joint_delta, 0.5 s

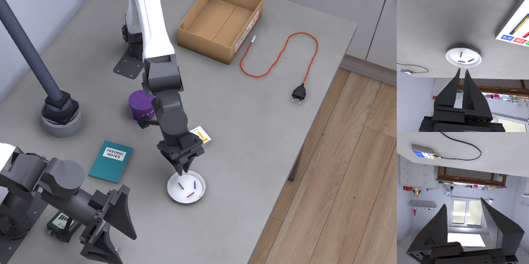R joints 5 -46 154 5 93 -17, 351 -295 136, 92 3 -39, -15 95 -28, 75. L joints 51 17 104 26 101 17, 348 -31 57, 48 -31 -82, 52 86 -1, 13. Camera 716 -764 1343, -24 53 -81, 90 43 1

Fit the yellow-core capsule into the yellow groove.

L472354661535476483500
